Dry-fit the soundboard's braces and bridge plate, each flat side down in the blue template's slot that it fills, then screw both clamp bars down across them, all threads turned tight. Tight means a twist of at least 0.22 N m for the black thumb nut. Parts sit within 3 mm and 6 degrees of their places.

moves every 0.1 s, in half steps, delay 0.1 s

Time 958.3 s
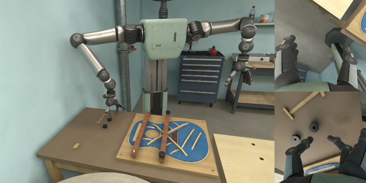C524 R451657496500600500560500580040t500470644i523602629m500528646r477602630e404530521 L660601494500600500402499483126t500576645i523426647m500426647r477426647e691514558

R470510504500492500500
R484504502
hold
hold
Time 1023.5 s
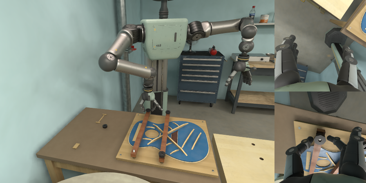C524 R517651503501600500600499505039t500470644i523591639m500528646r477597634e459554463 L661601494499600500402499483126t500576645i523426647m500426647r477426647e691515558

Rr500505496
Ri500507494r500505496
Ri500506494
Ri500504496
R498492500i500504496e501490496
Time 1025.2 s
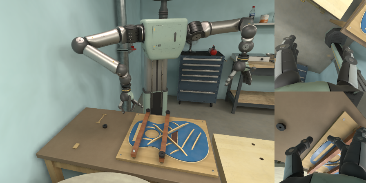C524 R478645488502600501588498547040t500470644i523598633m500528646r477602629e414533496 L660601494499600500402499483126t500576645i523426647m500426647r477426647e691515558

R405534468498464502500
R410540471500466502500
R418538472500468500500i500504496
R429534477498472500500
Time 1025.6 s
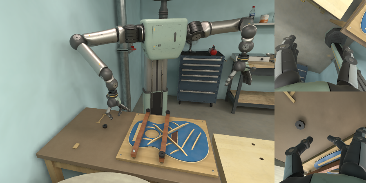C524 R456653480501600501571499571040t500470644i523598633m500528646r477602629e407531511 L660601494499600500402499483126t500576645i523426647m500426647r477426647e691514558

R439528481498476500500
R454522488500482500500
R467514490500488500500i500504496
R479508495498494500500
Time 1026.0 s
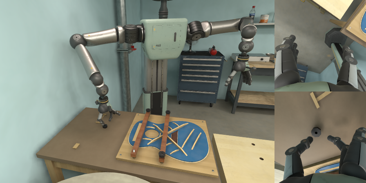C524 R444659476501600501559499581040t500470644i523598634m500528646r477602629e406531512 L660601494500600500402500483126t500576645i523426647m500426647r477426647e691514558

R492502499
hold
hold
Ri500504497
hold
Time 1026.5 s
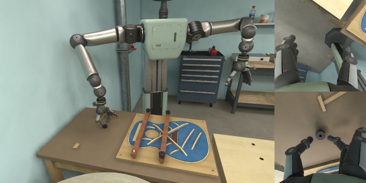C524 R442659475501600500557499582040t500470644i523597634m500528646r477602629e406531512 L660601494500600500402499483126t500576645i523426647m500426647r477426647e691514558

R502500502
R504500501i500504496
hold
Ri500504497
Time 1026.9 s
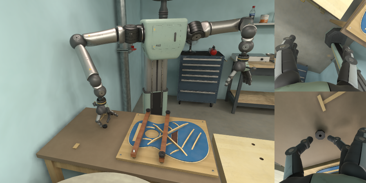C524 R442660475501600500557499582040t500470644i523600632m500528646r477602629e406532512 L660601494500600500402500483126t500576645i523426647m500426647r477426647e691514558

hold
hold
R500506502i500501499
R498514502
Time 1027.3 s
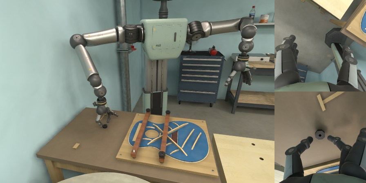C524 R442659475501600500557499582040t500470644i523602629m500528646r477602629e406532512 L660601494500600500402500483126t500576645i523426647m500426647r477426647e691514558

R498518502500498502500
R500518502
R500514502
R500512502
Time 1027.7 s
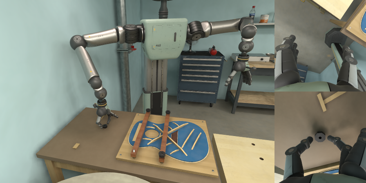C524 R442663475500600500557500582040t500470644i523602629m500528646r477602629e407533509 L660601494500600500402500483126t500576645i523426647m500426647r477426647e691514558

hold
hold
hold
hold
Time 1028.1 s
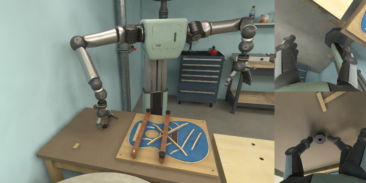C524 R442665475500600500557500582040t500470644i523602629m500528646r477602629e408534508 L660601494500600500402499483126t500576645i523426647m500426647r477426647e691514558

Rm500499501
Rt500504501m500496501
hold
Rm500495500
Rt500505500m500494500
Rt500503500m500498500
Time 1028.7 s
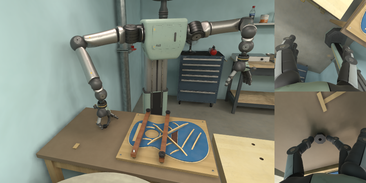C524 R442665475500600500557500582033t500473645i523602629m500524647r477602629e408534508 L660601494500600500402500483126t500576645i523426647m500426647r477426647e691514558

Rt500507498i500499501m500491497r500499501
Rt500514495i500495504m500479492r500497503
Rt500520492i500494505m500470486r500493506
Rt500519493i500494505m500473488r500493506
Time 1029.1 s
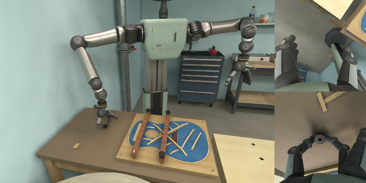C524 R442665475500600500557500582026t500476644i523600631m500520646r477601631e408534508 L660601494500600500402500483126t500576645i523426647m500426647r477426647e691514558

Ri500494505r500493506
Rt500517494i500494505m500474489r500493505
Ri500493505r500494504
R500498502i500494504m500475489r500495503
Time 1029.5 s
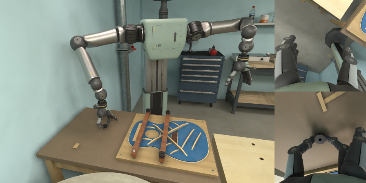C524 R442665475500600500557500582025t500477644i523592638m500520646r477591638e408534508 L660601494500600500402500483126t500576645i523426647m500426647r477426647e691514558

R504486498r500495503
R509472491500496500500i500496502m500475490r500494503
R517456478500480500500t500516495i500496502r500494503
R526448468500460500500i500496502r500495503
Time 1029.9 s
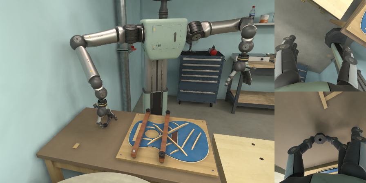C524 R443661474500600500554500584025t500477644i523587641m500520646r477586641e407533509 L660601494500600500402500483126t500576645i523426647m500426647r477426647e691514558

R535440455500442500500i500495502r500495503
R538442449500432500500
R543452442500428500500t500515495i500495502m500477491r500498501
R547466438500428500500i500496502m500478491
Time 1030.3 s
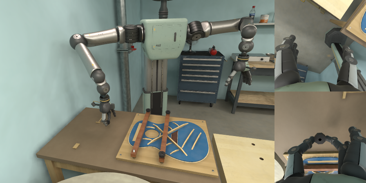C524 R452648462500600500505500600025t500477644i523581643m500520646r477580645e409531504 L660601494500600500402500483126t500576645i523426647m500426647r477426647e691514558

R550482433500428500500t500514495
R552492431500426502500m500479492
R554498431500426502500r500499500
R552498431500428500500
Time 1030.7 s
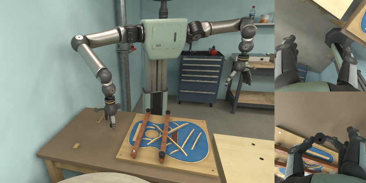C524 R463646446500600500452500588025t500477644i523578645m500520646r477580644e418532489 L660601494500600500402500483126t500576645i523426647m500426647r477426647e691514558

R552498431500428500500
R552498431498428500500r500498500e560496434
R552498431498428500500e563492438
R552498431500428500500e571494439
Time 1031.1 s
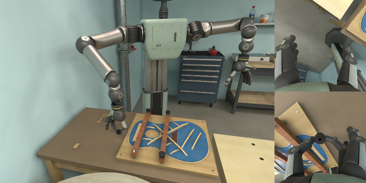C524 R473646433500600500417500556025t500477644i523578645m500520646r477578645e428532478 L661601494500600500402500483126t500576645i523426647m500426647r477426647e691515558

R552498431500426500500
R552498431498426500500
R547498438498434500500
R545496442500440500500
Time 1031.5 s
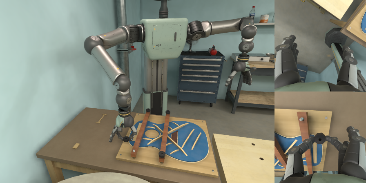C524 R485646418500600500400500505025t500477644i523578645m500520646r477577645e443531466 L661601494500600500402500483126t500576645i523426647m500426647r477426647e691514558

R536498451500448500500
R529498460500458500500
R522500469498470500500
R517502478498480500500
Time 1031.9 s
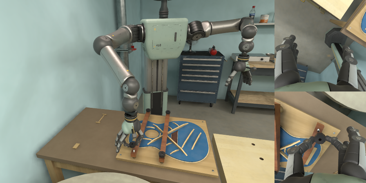C524 R492646407500600500405500469025t500477644i523578645m500520646r477577645e456531459 L661601494499600500402499483126t500576645i523426647m500426647r477426647e691514558

R507502489498490500500
hold
hold
hold
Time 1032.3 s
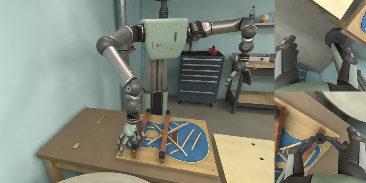C524 R494647405500600499407499463025t500477644i523578645m500520646r477577645e460531457 L661601494499600500402499483126t500576645i523426647m500426647r477426647e691514558

hold
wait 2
R496500502502500500500
hold
hold
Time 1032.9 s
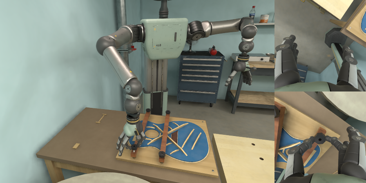C524 R494647405500600500407500463025t500477644i523578645m500520646r477577645e461532457 L661601494499600500402499483126t500576645i523426647m500426647r477426647e691514558

hold
R498498502500494500500
R498500502500486500500
R498500502500480500500
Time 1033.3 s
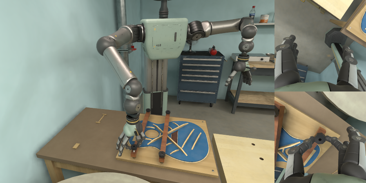C524 R494647405500600500408500460025t500477644i523578645m500520646r477577645e461531457 L661601494499600500402499483126t500576645i523426647m500426647r477426647e691514558

R498500502500476500500
R498500502500478498500
R498500502500482498500
R496498502500486500500
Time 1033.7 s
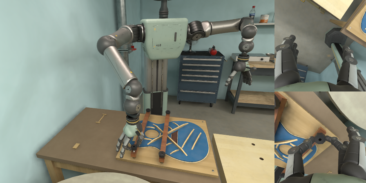C524 R494647405500600500415500447025t500477644i523578645m500520646r477577645e461531457 L661601494499600500402499483126t500576645i523426647m500426647r477426647e691514558

R498498502500490500500
hold
R498498502500498500500
hold
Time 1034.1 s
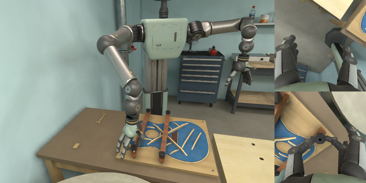C524 R494647405500600500419500441025t500477644i523578645m500520646r477577645e461530457 L661601494499600500402499483126t500576645i523426647m500426647r477426647e691514558

hold
R499500504
hold
R497500504498500498500
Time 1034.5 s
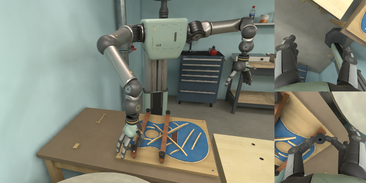C524 R494648405500600500419500441025t500477644i523578645m500520646r477577645e461530457 L661601494499600500402499483126t500576645i523426647m500426647r477426647e691514558

hold
R498500502500500500500
R498502502
R498504502
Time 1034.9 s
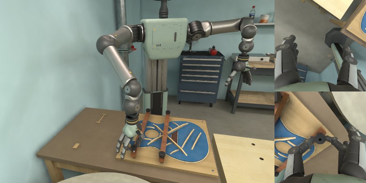C524 R493648405500600500419500441025t500477644i523578645m500520646r477577645e461531457 L661601494499600500402499483126t500576645i523426647m500426647r477426647e691514558

R498504502
R498504502
R498506502
R498506502
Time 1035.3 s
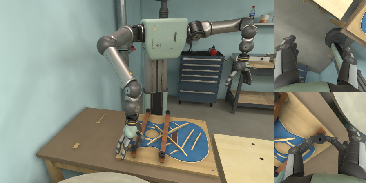C524 R493649405500600500419500441025t500477644i523578645m500520646r477577645e461531457 L661601494499600500402499483126t500576645i523426647m500426647r477426647e691514558

R498506502
R498504502
R498504502
hold
